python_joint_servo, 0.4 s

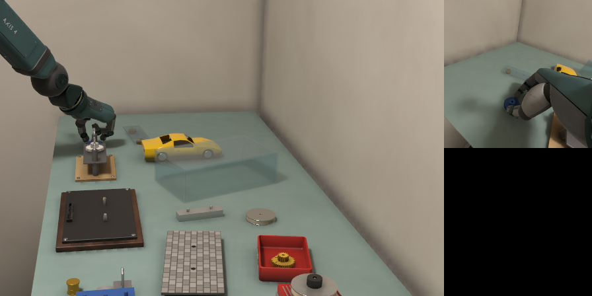R joints 32 28 109 -3 45, 605 -298 23, 45 22 -86, 40 -92 -2, 13, tips 15 27 124, 16 67 125, 6 43 74. Torso joints 488. Base. Camera -869 -650 512, 95 3 -32, 4 -100 3
arm.servo_j([0.556, 0.495, 1.901, -0.048, 0.786])
arm.gripper.move(0.013)
arm.move_thumb(0.015, 0.027, 0.124)
arm.move_index(0.016, 0.067, 0.125)
arm.move_middle(0.006, 0.043, 0.074)
torso.move(0.488)
base.move(0.000, 0.000, 0.000)

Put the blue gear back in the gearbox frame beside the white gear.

arm.servo_j([0.550, 0.510, 1.892, -0.056, 0.787])
arm.move_thumb(0.015, 0.026, 0.125)
arm.move_index(0.015, 0.067, 0.125)
